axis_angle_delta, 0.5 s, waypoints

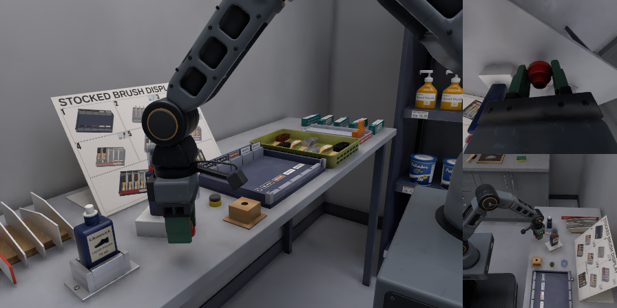R 487 192 64, 0 0 -100, -57 82 0, 40. Base. Camera 127 526 346, 57 -76 -30, -81 -59 -4

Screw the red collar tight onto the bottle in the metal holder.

position: 1.1 1.9 3.9; rotation: -0.01 0.00 1.00 45.4; gripper: 2.9
base: 0.0 0.0 0.0
